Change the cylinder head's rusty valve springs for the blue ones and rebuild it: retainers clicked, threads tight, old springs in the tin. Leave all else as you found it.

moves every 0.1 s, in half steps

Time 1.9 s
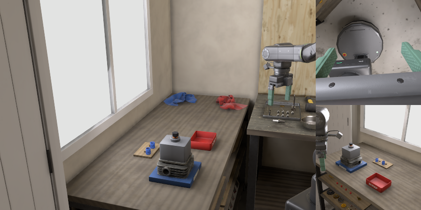C518 R636625616500600500583500555110e654542529

hold
B505501500
B516502500
B532504500
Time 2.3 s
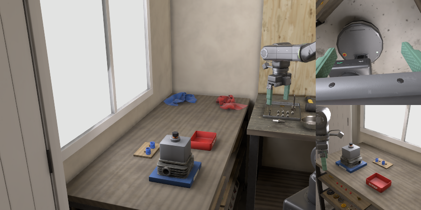C518 R634625619500600500583500555110e652542531

B545506499
B554507499
B555508499
B551507500
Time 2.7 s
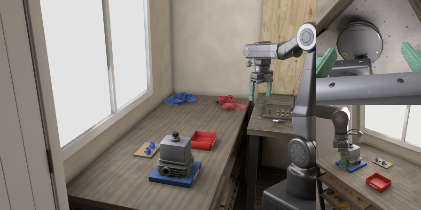C518 R618625637500600500583500555110e638542548

B542506500
R503498497 B530504500
B514502499
hold
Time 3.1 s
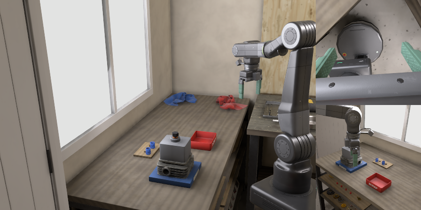C518 R610625646500600500583500555110e629542558

hold
hold
hold
hold
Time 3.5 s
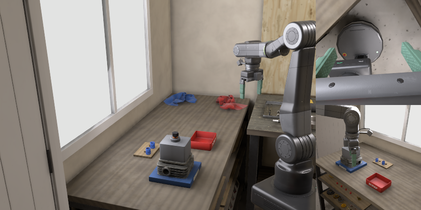C518 R611625645500600500583500555110e629542558

hold
hold
R497488497500500500460
R494478495500502500460
